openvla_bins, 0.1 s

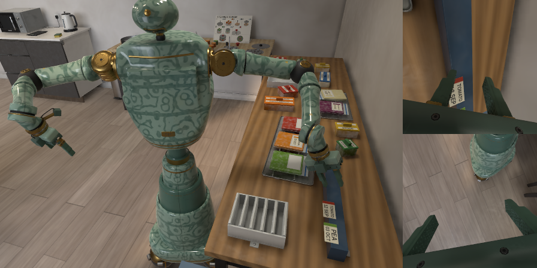R -548 58 1067, 21 60 77, 88 22 -41, 110. L 472 176 984, 47 84 27, 69 -16 -71, 44. Base. Camera 1702, -6 -83 -55

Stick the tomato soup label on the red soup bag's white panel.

128 128 128 128 128 128 255 115 132 122 121 125 115 102 128 128 128
